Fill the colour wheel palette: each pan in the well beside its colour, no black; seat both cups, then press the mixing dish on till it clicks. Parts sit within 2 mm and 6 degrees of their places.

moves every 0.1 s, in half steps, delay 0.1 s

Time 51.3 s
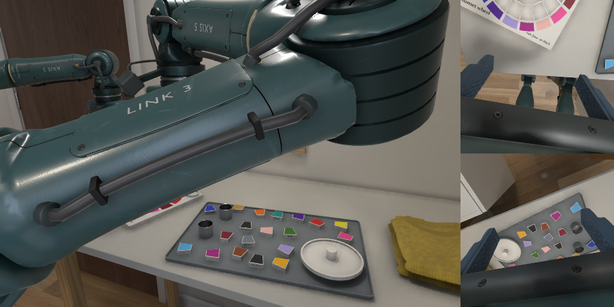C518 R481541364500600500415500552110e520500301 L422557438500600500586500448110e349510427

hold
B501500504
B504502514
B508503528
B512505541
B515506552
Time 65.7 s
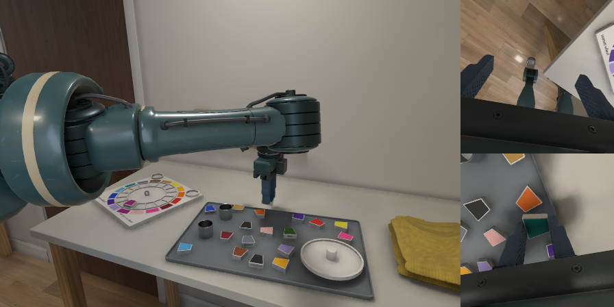C518 R524595440500600500547500588030e523525366 L345557459500600500600500504110e290510410

R393496545500552500500
R389500547500556500500e476484565
R389500547502556502500
R389498547502556502500
R389500545500556500500
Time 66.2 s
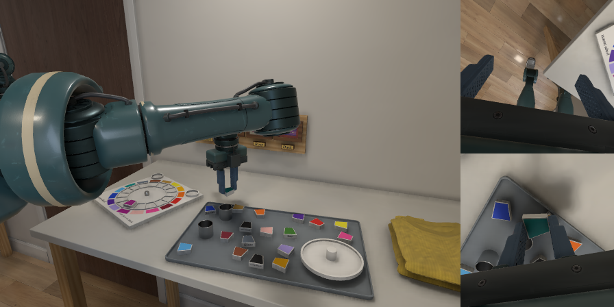C518 R492593453500600500586500552030e517522382 L345557459500600500600500504110e290510410

R391500547500556500500
R391500547502556500500
R391500547502558502500e438492576
R389500547500556502500
R391498549500556500500
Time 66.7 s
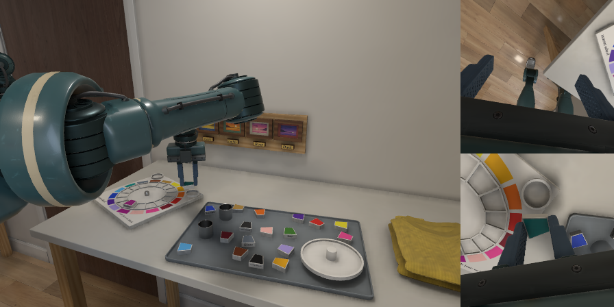C518 R462594466500600500600500501030e504520403 L345557459500600500600500504110e290510410

R389500547502556500500
R391500547502556500500
R391500547502556500500
R393502547502554500500
R399504544502550500500
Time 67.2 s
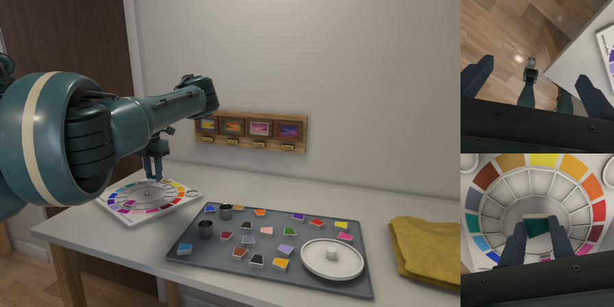C518 R432594479500600500587500451030e480521420 L345557459500600500600500504110e290510410

R421510534502540502500
R447514523502528502500
R472520513502514500500
R490520506502504500500
R500512502
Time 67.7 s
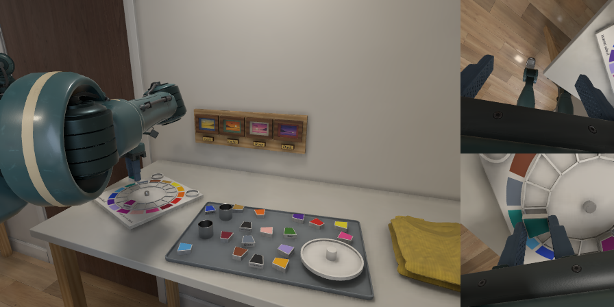C518 R415597485500600500571500429030e460526426 L345557459500600500600500504110e290510410

R502504500
hold
hold
R500510498498500500500
R498520496
R496522496498500500500
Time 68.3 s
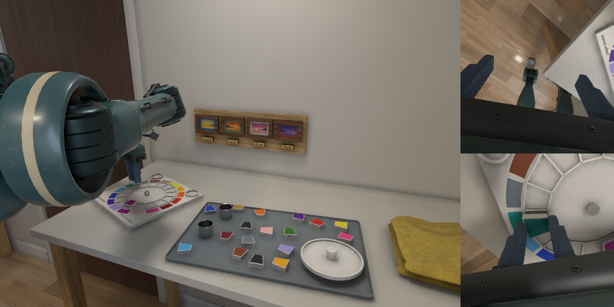C518 R415599485500600500570500429030e460527427 L345557459500600500600500504110e290510410

R498514498
R500510500
R500508500
hold
R500502500
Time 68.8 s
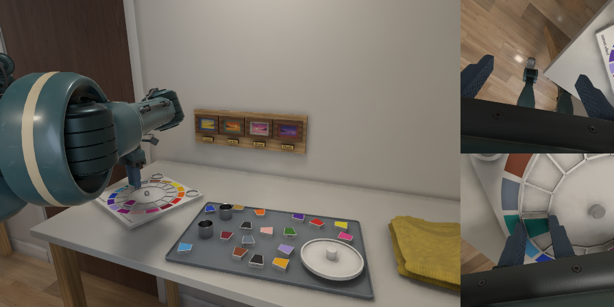C518 R415603485500600499570500429030e459529427 L345557459500600500600500504110e290510410

hold
hold
R500500500500500500509
hold
hold
hold
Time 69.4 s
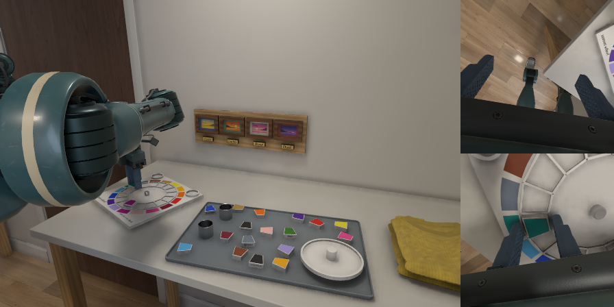C518 R415604485500600499570500429039e459529427 L345557459500600500600500504110e290510410

R500492500
R500478500
R506468498
R516470492500498500500
R540476483498494500500e546474491
R567482472498488500500
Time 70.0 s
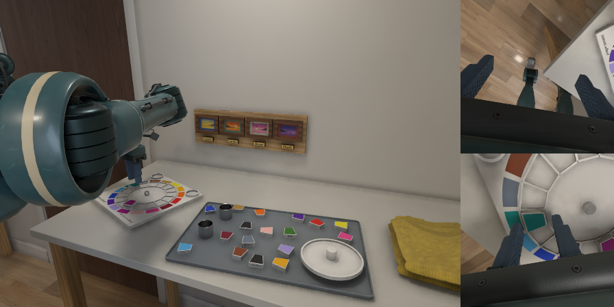C518 R417598484500600500571500429039e462526426 L345557459500600500600500504110e290510410

R591488462500484500500
R605498453500482500500
R611500453498482502500
R611500453498482502500
R611500451500480500500
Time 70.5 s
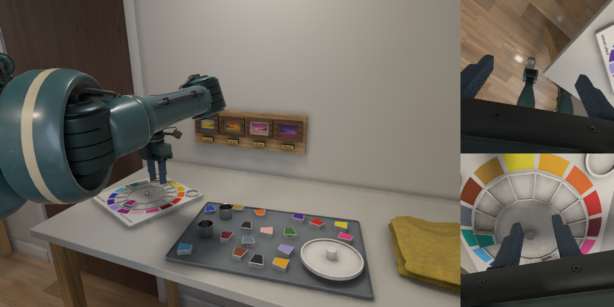C518 R438595475500600500579500439039e486521417 L345557459500600500600500504110e289509410

R611500451500480498500
R611500453498482500500
R613500453498482500500
R613502453500482500500
R611502453500480500500
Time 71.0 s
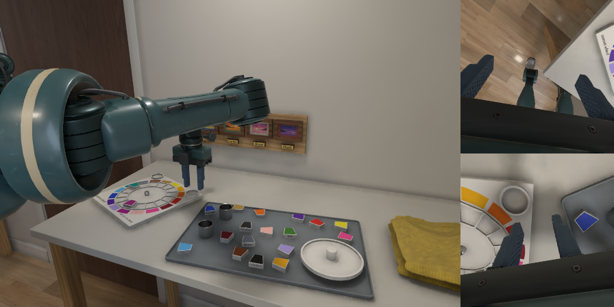C518 R469595462499600499589500454039e508521397 L345557459500600500600500504110e289509410

R607504455500482500500
R601506460500484500500
R581508466500486498500
R553508477500490498500
R528506489
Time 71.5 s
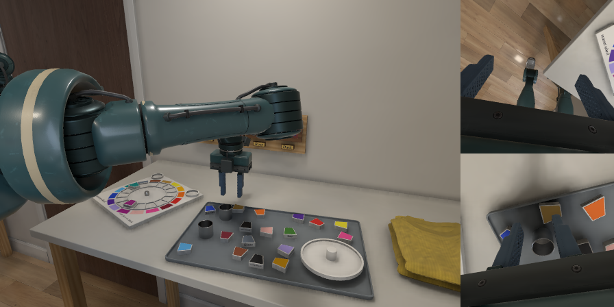C518 R500596450499600500596501471039e519523379 L345557459500600500600500504110e289509410

R512502496498498500500
hold
R500500500500500500500
hold
R498512502
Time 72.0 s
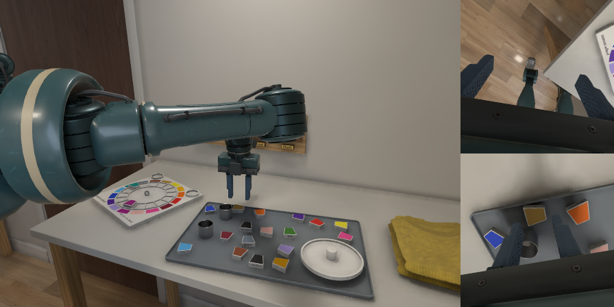C518 R504597448499600500596500473039e520524377 L345557459500600500600500504110e289509410

R494530502500504498500
R496540502
R498536500e498502510
R500524500e498500506
R500514500e500502502
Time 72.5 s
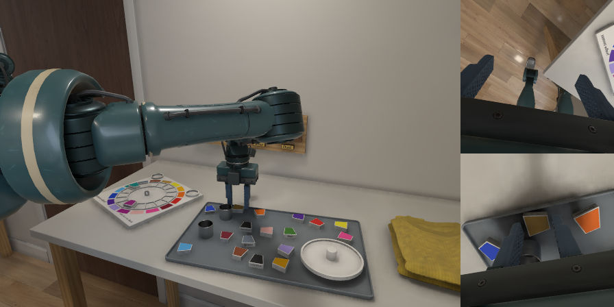C518 R503605448500600499596499472039e519525379 L345557459500600500600500504110e289509410

R500508500
hold
hold
R500500500502500500489
hold
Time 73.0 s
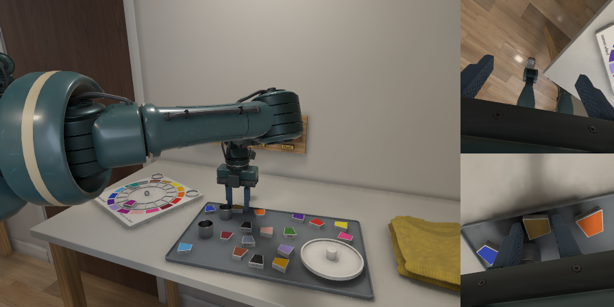C518 R503606448500600500596499472038e518525380 L345557459500600500600500504110e290510410

hold
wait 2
R500500500498500500497
hold
R500500500
hold
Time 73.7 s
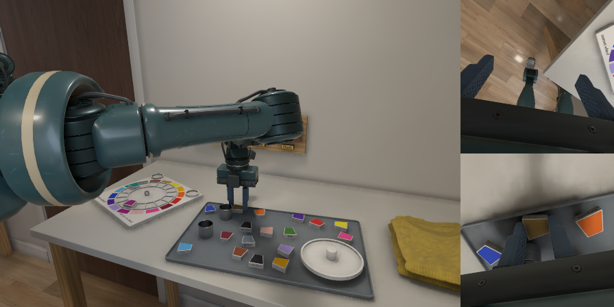C518 R503606448500600500596499472030e518525380 L345557459500600500600500504110e290510410

R500496500
R500478500
R500458500
R498452502500502500500
R490458506500508500500
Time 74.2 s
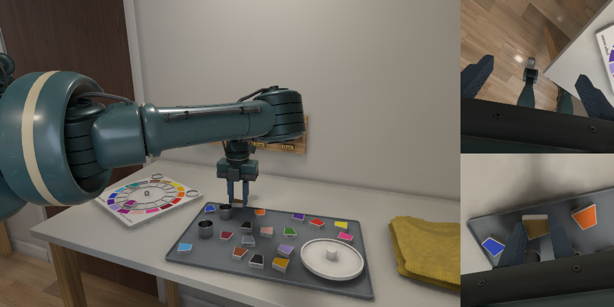C518 R503600448500600500596500471030e519524378 L345557459500600500600500504110e290510410

R470468517500522500500
R449478531500536500500e483488538
R427488546500552500500e471482559
R409496558500566500500
R401500560500572500500
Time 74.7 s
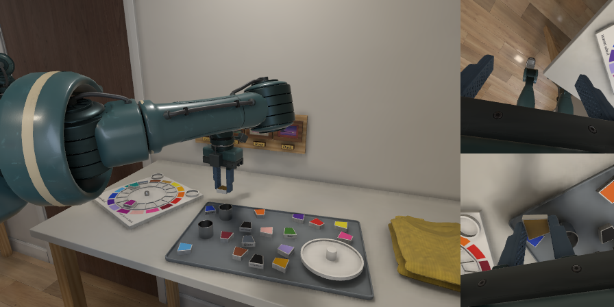C518 R490594456500600500581500442030e516521385 L345557459500600500600500504110e290510410

R399500562500574500500
R401500562500576500500
R401498562502576500500
R401500560502574500500
R401498562502572500500
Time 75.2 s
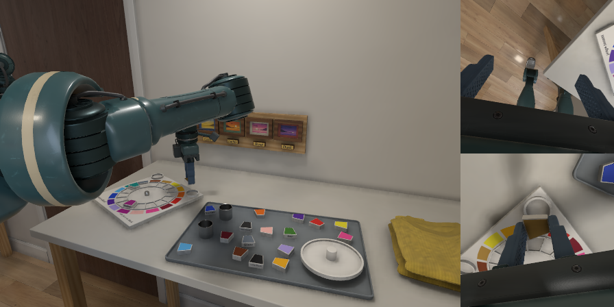C518 R462594473500600499524499403030e499520407 L345557459500600500600500504110e290510410

R403500562502572500500e407504560
R409506556500568500500e405508550
R429510544502554500500e421512538
R451516531502536500500e443516523
R476520517502518502500e466512513
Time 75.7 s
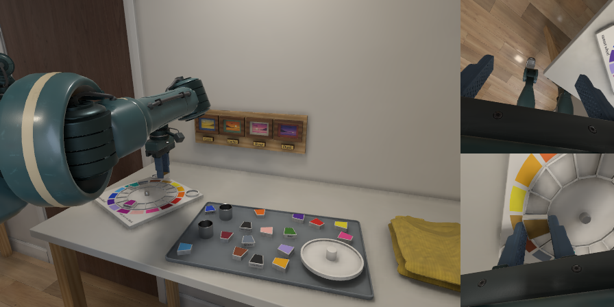C518 R439595487500600499467500406030e475523422 L345557459500600500600500504110e290510410

R492522506500506502500e486510504
R500514502500502500500e498508500
hold
hold
hold
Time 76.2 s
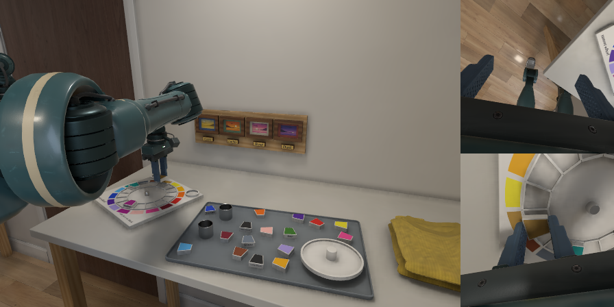C518 R437599489500600499461499408030e470525424 L345557459500600500600500504110e290510410

R498512500
R498524500
R498522500
R500514502
R500510500
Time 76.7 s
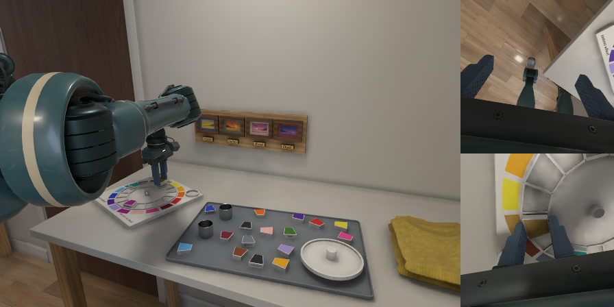C518 R436603489500600499461499408030e469527424 L345557459500600500600500504110e290510410

R500508500
R500506500
hold
hold
R500502500500500502509
hold
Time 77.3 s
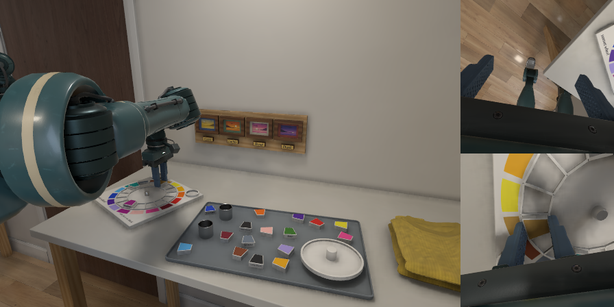C518 R436604489500600499461499408030e469528424 L345557459500600500600500504110e290510410

hold
hold
R500490500
R500474500
R506466498500496500500
